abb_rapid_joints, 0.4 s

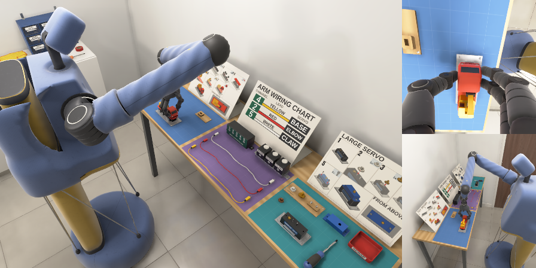R joints 112 9 -114 120 -62 11 10, 556 85 82, -2 -1 -100, -99 -15 2, 44, tips 0 -33 176, 15 33 178, -15 33 178. Torso joints 607. Base. Camera 48 -1158 1154, 36 63 -69, 87 -50 0
MoveAbsJ [112.5,9.5,-114.1,120.2,-62.0,10.7,10.0], vmax, fine, tool0;
g_MoveTo 44.0;
Set_thumb [0.0,-33.3,176.1];
Set_index [15.2,33.5,177.9];
Set_middle [-15.2,32.9,177.9];
Set_torso [607.2];
Set_base [0.0,0.0,0.0];

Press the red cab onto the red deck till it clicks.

MoveAbsJ [112.0,9.4,-114.4,120.0,-61.9,10.2,9.8], vmax, fine, tool0;
g_MoveTo 29.4;
Set_thumb [0.0,-7.1,166.9];
Set_index [15.2,11.8,171.9];
Set_middle [-15.2,11.9,172.4];
Set_base [0.0,0.1,0.0];
